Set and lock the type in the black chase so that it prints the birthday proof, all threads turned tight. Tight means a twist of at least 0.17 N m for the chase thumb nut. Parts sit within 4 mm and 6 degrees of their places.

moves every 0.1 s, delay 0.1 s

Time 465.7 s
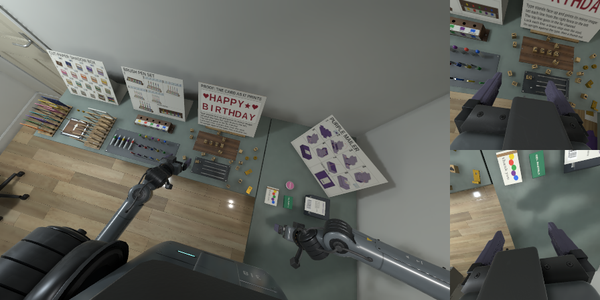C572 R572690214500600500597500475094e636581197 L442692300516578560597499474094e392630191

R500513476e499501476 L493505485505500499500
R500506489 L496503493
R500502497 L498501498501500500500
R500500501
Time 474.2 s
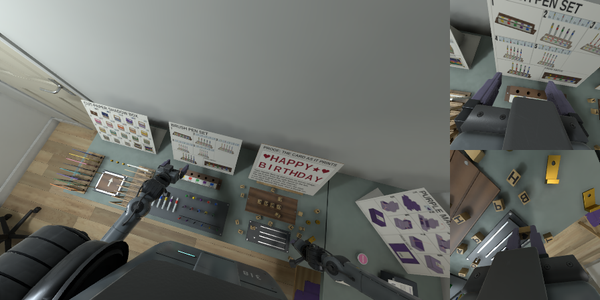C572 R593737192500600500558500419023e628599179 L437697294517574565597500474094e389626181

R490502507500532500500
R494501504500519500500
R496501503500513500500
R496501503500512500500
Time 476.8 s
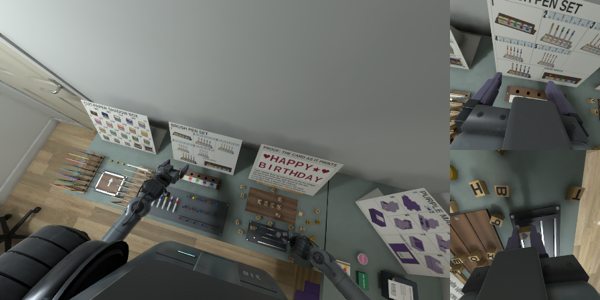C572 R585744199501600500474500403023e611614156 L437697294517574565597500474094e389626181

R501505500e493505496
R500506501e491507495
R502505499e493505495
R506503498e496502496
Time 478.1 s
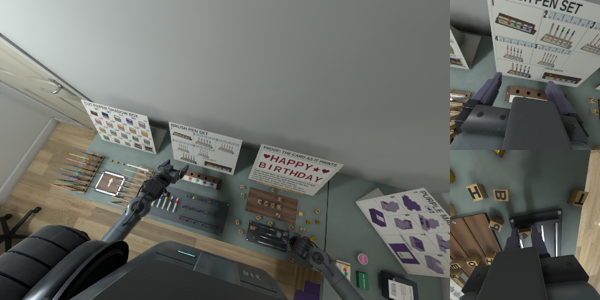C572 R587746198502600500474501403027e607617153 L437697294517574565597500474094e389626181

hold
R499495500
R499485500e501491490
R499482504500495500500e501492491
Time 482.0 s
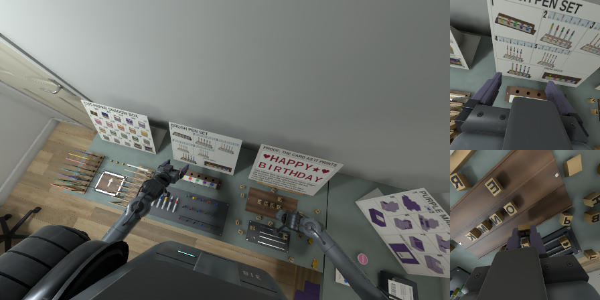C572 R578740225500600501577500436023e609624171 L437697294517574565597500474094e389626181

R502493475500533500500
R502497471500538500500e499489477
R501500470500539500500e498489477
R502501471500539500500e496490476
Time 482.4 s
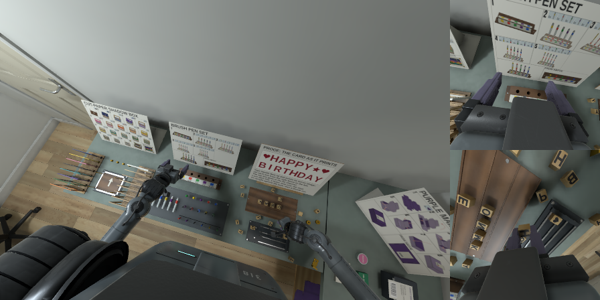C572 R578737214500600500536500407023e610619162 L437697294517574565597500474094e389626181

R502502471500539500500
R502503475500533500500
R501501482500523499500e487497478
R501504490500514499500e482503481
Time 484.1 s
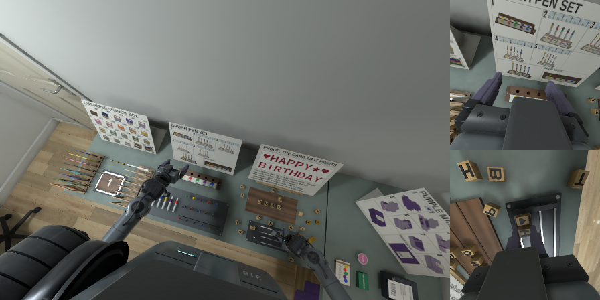C572 R580745200500600500475500403023e598621146 L437697294517574565597500474094e389626181

R504504499
R506503498
hold
hold
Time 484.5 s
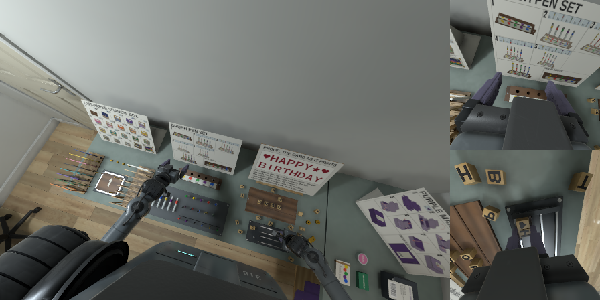C572 R581747200500600500475500403023e598621147 L437697294517574565597500474094e389626181

R502500499500500499500
hold
hold
R502500499500500500510
hold
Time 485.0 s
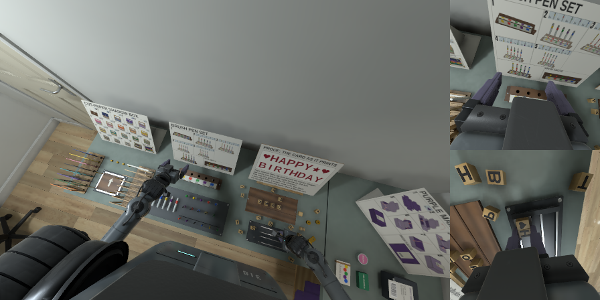C572 R581747200500600500475500403023e598621147 L437697294517574565597500474094e389626181

hold
hold
hold
hold
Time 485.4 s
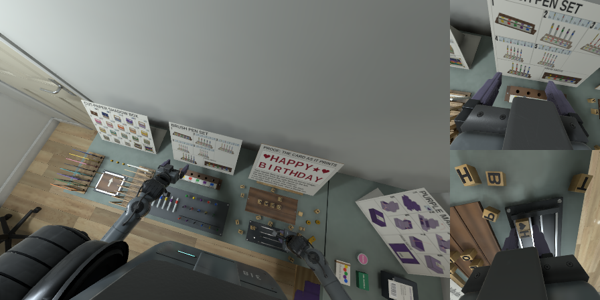C572 R581747200500600500475500403033e598621147 L437697294517574565597500474094e389626181

R499494501
R499483501
R493481500499496500500
R481487501499487500500
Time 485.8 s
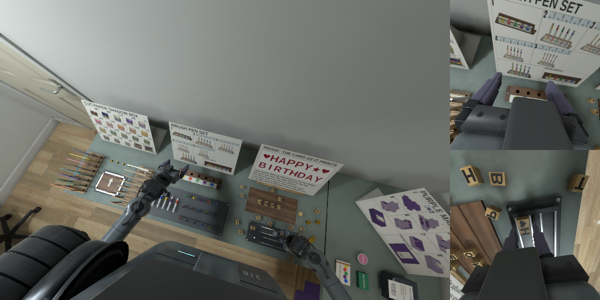C572 R581745200500600500475500403033e599619146 L437697294517574565597500474094e389626181

R464493502500477500500
R452494503500469500500e502507509
R445494503500464500500e500512514
R444496504500463500500e496516516
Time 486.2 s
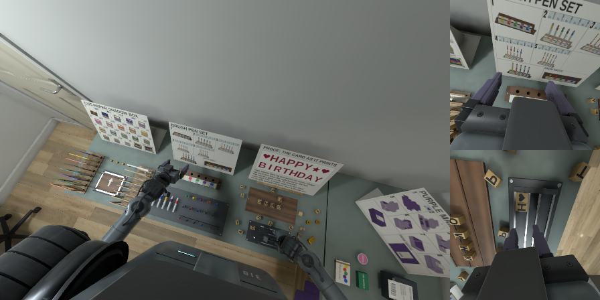C572 R567739200500600500507500400033e600620147 L437697294517574565597500474094e389627181

R442499503500463501500e491520519
R442502503500462501500e489523523
R446504503500464500500e487524527
R449506503500466500500e485524530
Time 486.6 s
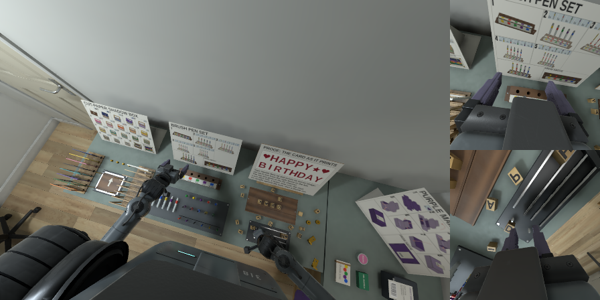C572 R542738202500600500560500420033e597628156 L437696294517574565597500474094e389626181

R457506502500471500500
R469504501500479500500
R481504500500487500500
R492506500
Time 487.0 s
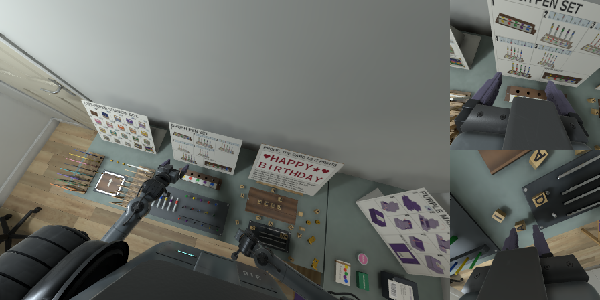C572 R523741203500600501588500453033e591637167 L437697294517574565597500474094e389627181

R498507500
R500506500
R500504500
R500502500
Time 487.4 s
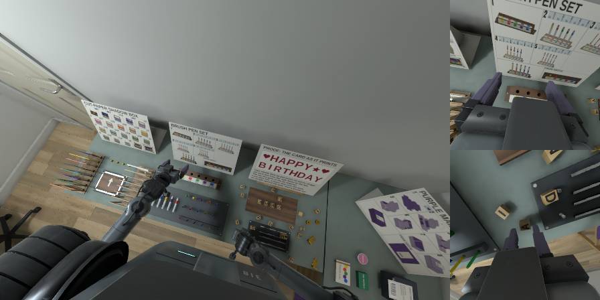C572 R521743203500600501590500457033e589639169 L437697294517574565597500474094e389626181

hold
hold
R500506500
R501512500
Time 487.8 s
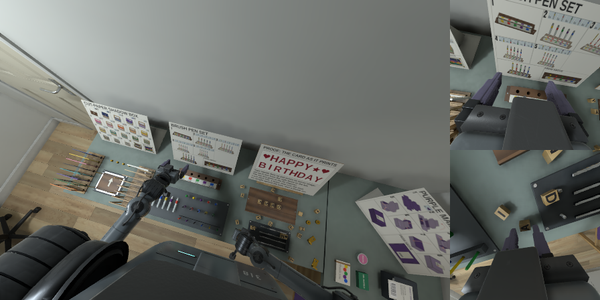C572 R521744203500600501590500457033e588639169 L437697294517574565597500474094e389626181

R500512501
R500509501500501500485
R500505500
hold
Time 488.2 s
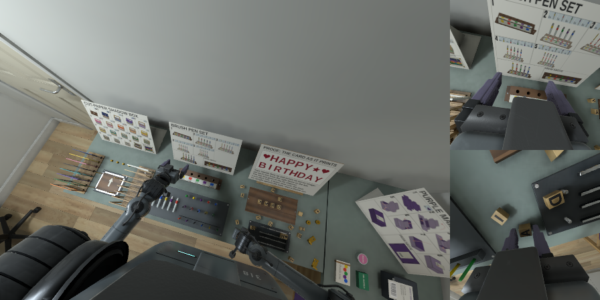C572 R521749203500600501590500456033e586640170 L437697294517574565597500474094e389626181

hold
hold
hold
R500498500499500500492
R500487500
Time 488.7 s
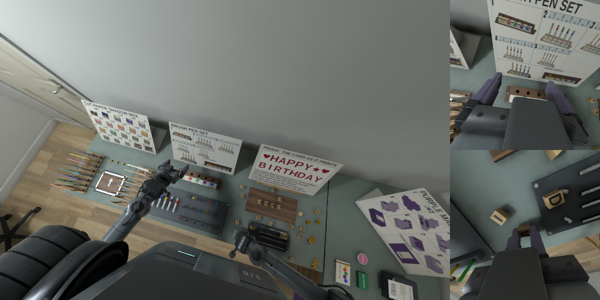C572 R521749203500600500590500456023e586640170 L437697294517574565597500474094e389626181

R503476500500501500500
R515474499501510500500e519486488
R530477499500522500500e521480478
R546484498500533500500e518475467
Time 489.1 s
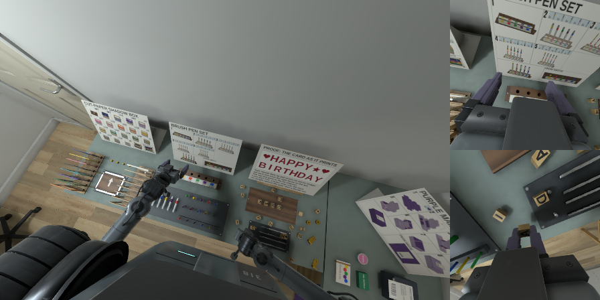C572 R525739203500600500584500446023e591637166 L437697294517574565597500474094e389626181

R557491498500541500500e514472462
R561496498500545500500e509473465
R562500499501545500500e505477471
R563504499501545500500e500482477
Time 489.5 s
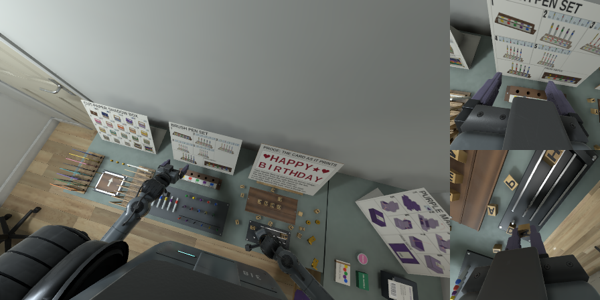C572 R547735202500600500545500411023e597625151 L437697294517574565597500474094e389626181

R560506498500544499500e496488482
R546505499500534499500e495494489
R530505499500522500500e496499494
R515509500500511500500e495504500
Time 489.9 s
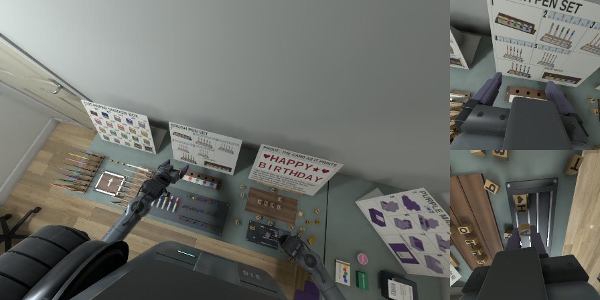C572 R573738202500600500481500402023e596619143 L437697294517574565597500474094e389626181

R505515500e494508504
R500514501e495508505
R499509501e497506503
R500504500e499503502
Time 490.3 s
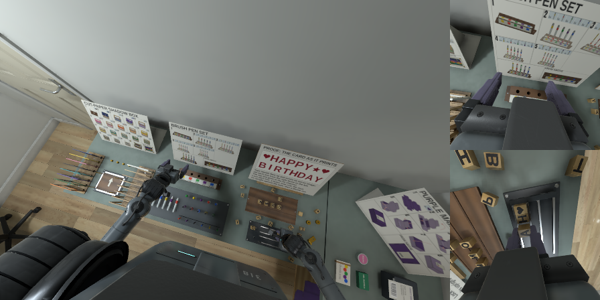C572 R575743201500600500475500403023e594622144 L437697294517574565597500474094e389626181

R500501500
hold
R500500500
hold
R500502499500501499500
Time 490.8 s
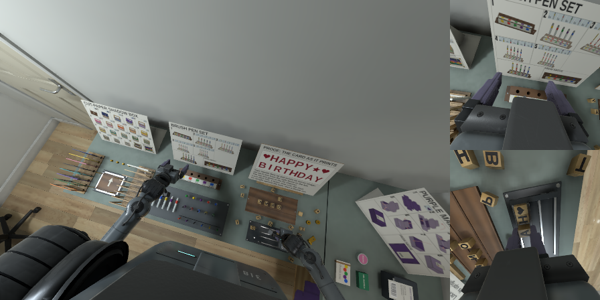C572 R575744202500600500475500403023e594622144 L437696294517574565597500474094e389626181

R500503499
R500505500
R501506500
R503505499
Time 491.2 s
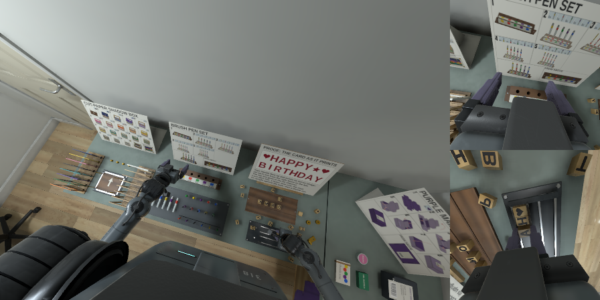C572 R575745201501600500474500403023e593623144 L437696294517574565597500474094e389626181

R505504498
R505502499
R502500499499500500500
hold
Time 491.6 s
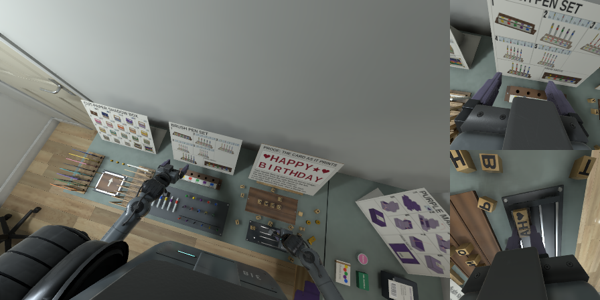C572 R577747201501600500474501403023e593624145 L437696294517574565597500474094e389626181

hold
R501500500
R501500500500500500510
hold
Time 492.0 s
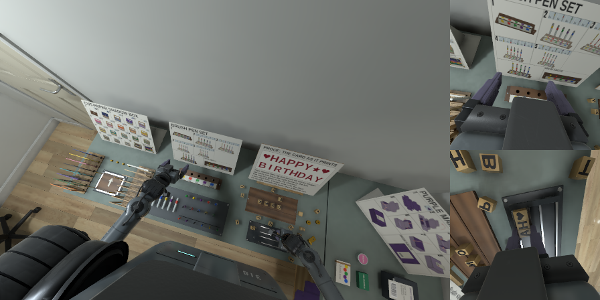C572 R577747201500600500474500403023e593624145 L437696294517574565597500474094e389626181

hold
hold
hold
hold
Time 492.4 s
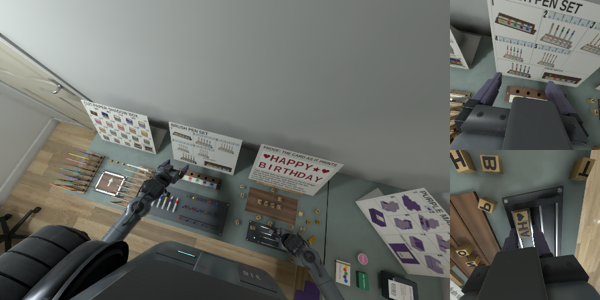C572 R577747201500600500474500403033e593624145 L437696294517574565597500474094e389626181

R499498500
R500489500
R502481501500502500500
R511484505500510500500e493496490
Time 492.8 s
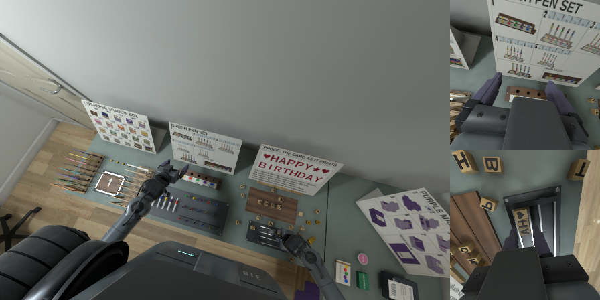C572 R579745201500600500474500403033e595623145 L439697295518574565597500474094e390627182

R522492509500520500500e475508489
R534498515500530500500e455522493
R542500517500536500500e444532504
R534501513500531501500e454529512
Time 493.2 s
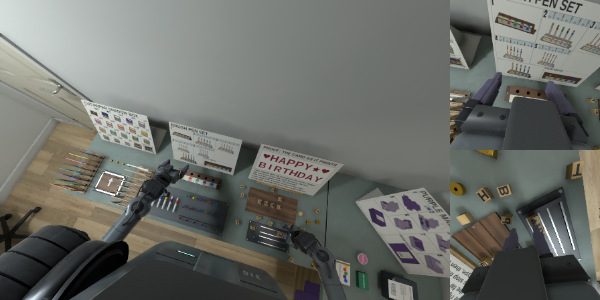C572 R589740206500600500442500419033e583626140 L437697294517574565597500474094e389626181

R522503507500520500500e470520514
R512505504500510499500e483511510
R504507502e491506506
R502506500e494504504
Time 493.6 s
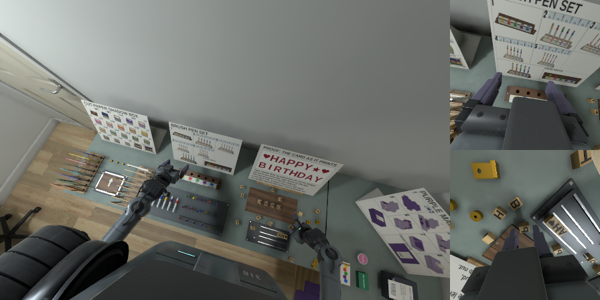C572 R597742209500600500422500437033e568635145 L437697294517574565597500474094e389626181

R500505500e494504503
hold
R500501500
hold
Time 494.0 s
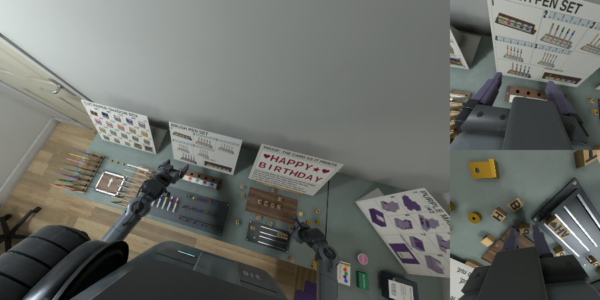C572 R598743209500600500422500437033e566637146 L437696294517574565597500474094e389626181

hold
R501507500e495504505
R501513500500501500500e491507508
R500512500e494505507
R501508500500500500485
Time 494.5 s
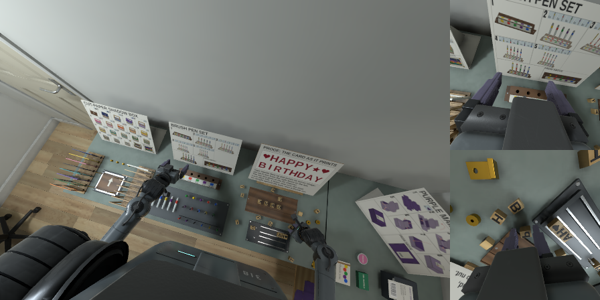C572 R598746209500600500422500437033e564638148 L437697294517574565597500474094e389626181

hold
hold
R500500500
hold
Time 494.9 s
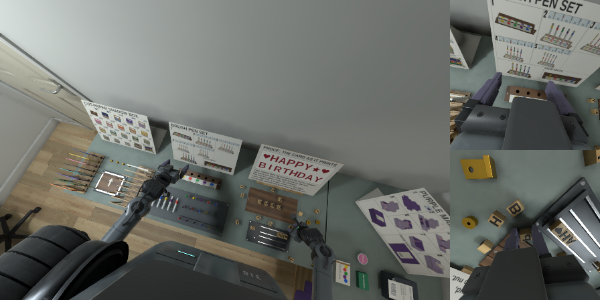C572 R598749209500600500422500437030e564639149 L437697294517574565597500474094e389626181

hold
R500498500500500500492
R500488500
R499477500500498500500
R497476499500489500500
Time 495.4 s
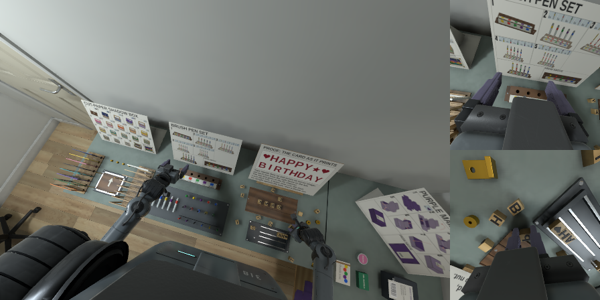C572 R598748209500600500422500437023e563638148 L437697294517574565597500474094e389626181

R495481499500479500500
R492489498500467500500e524487488
R490495498500459500500e534484489
R489498497500455501500e536483493
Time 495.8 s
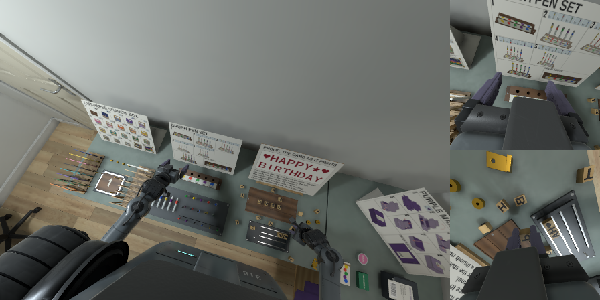C572 R596738209501600500439501421023e568634143 L437697294517574565597500474094e389626181

R489498497500455501500e535483497
R489499498500455500500e535483500
R489499497500455500500
R489499497500455500500
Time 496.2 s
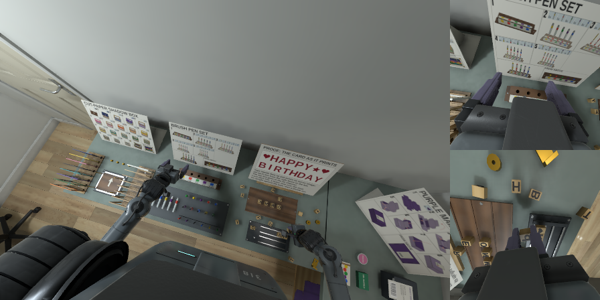C572 R591737208500600500512500401023e583626141 L437697294517574565597500474094e389626181

R489499497500455501500
R489499498500455501500
R489500498500455500500
R488500498500455500500
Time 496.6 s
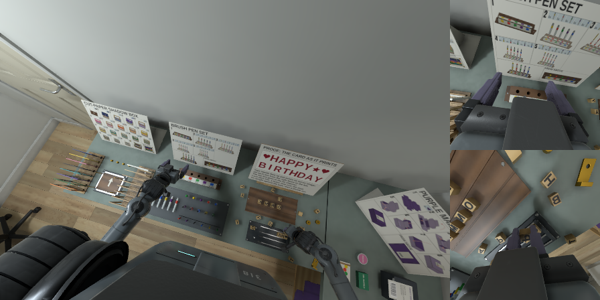C572 R586737206500600500573500431023e596620144 L437697294517574565597500474094e389626181

R488500498500455500500
R489500498500454500500
R489501497500455500500
R489501497500455500500
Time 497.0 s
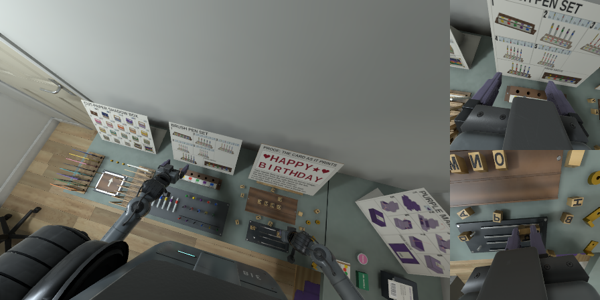C572 R581737205500600500600500495023e605617150 L437697294517574565597500474094e389626181

R489501498500455500500
R489501498500455500500
R488502498499455500500
R489501497499457500500
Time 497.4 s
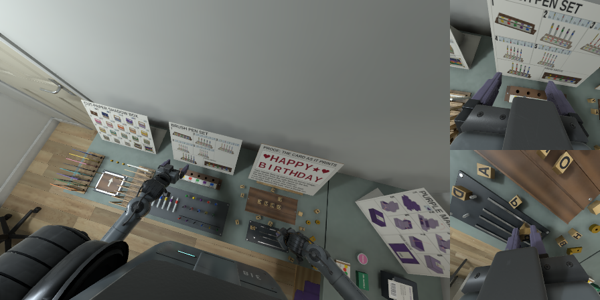C572 R576738204500600501585500552023e611615156 L437697294517574565597500474094e389626181

R491500498500462500500
R493500498500470500500
R495501499500479500500
R497508500500489500500
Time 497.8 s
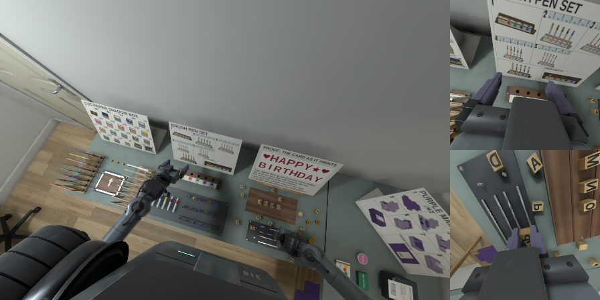C572 R571738203500600500535500594023e613615161 L437697294517574565597500474094e389626181

R499514499
R499513500
R500509500
R501505500
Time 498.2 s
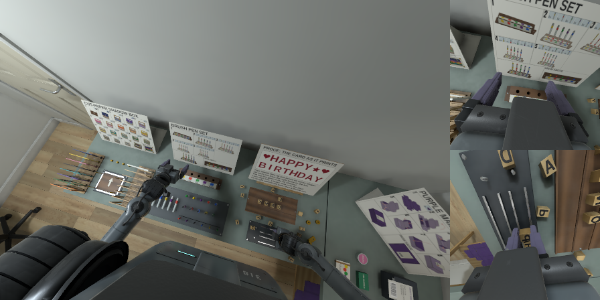C572 R571742203500600500526500597023e611618162 L437697294517574565597500474094e389626181

hold
hold
R500501500
R500503499500500499500
R499505500
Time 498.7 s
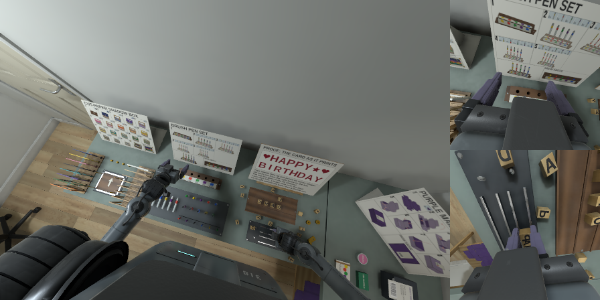C572 R571744203500600500526500597023e610619162 L437697294517574565597500474094e389626181

R500506500
R503505499
R506503498
R505502499
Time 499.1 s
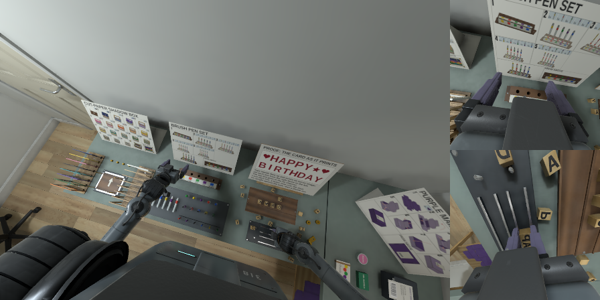C572 R571746203501600500526500597023e609620162 L437697294517574565597500474094e389626181

hold
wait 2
R502500500500500499510
hold
hold
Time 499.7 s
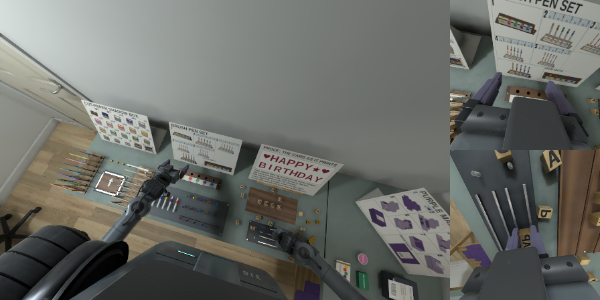C572 R572747202501600500526500597023e609620162 L437697294517574565597500474094e389626181

hold
hold
hold
R499494500
R499484500
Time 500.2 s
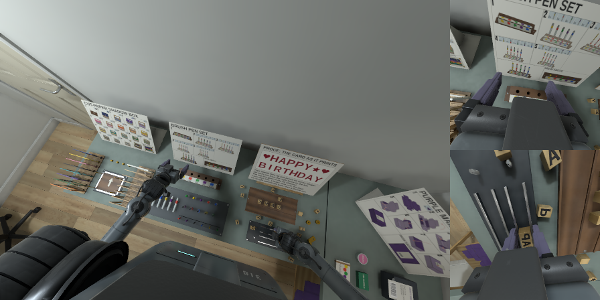C572 R573747202502600500526500597033e609620162 L437697294517574565597500474094e389626181

R498482507500504500500
R493488521500513501500
R489494529500517501500
R489496528500517501500
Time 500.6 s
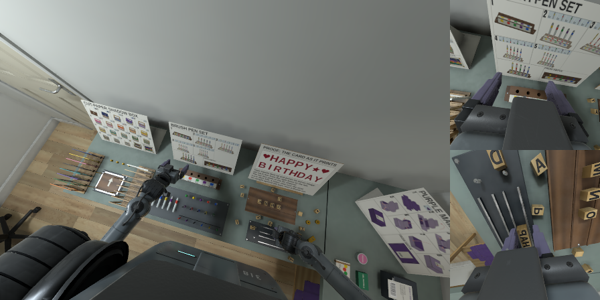C572 R571741206501600500534500594033e611619162 L437697294517574565597500474094e389626181

R493499519500512501500
R497504508
R499506501500501500500
R500506500
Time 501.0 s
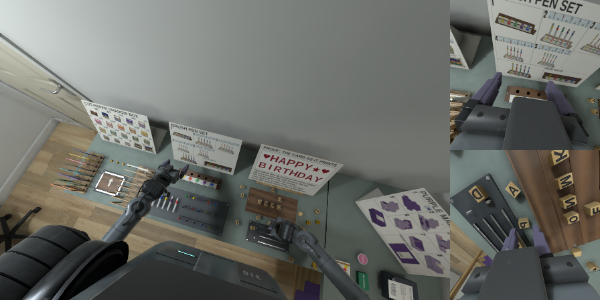C572 R568740215500600500550500587033e607624163 L437697294517574565597500474094e389626181

R500505500
hold
hold
hold
